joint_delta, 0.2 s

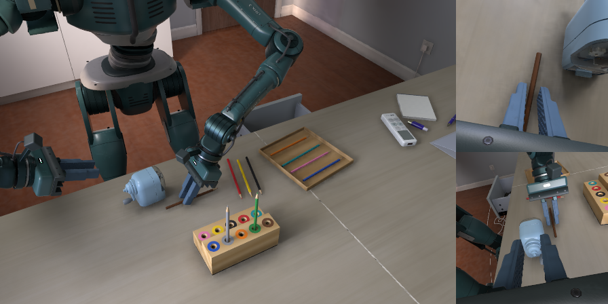R joints 52 60 -68 88 -40 69 -94, 426 -191 173, -15 89 -42, 99 16 -1, 22. L joints 59 29 -90 88 77 -47 151, 445 11 15, 5 -49 -87, -100 -9 0, 16. Torso joints 407. Base. Camera 1124 -171 762, -70 31 -65, 40 91 0

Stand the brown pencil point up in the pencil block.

R501499500498500501500500 L496497499493499504497486 B500500500
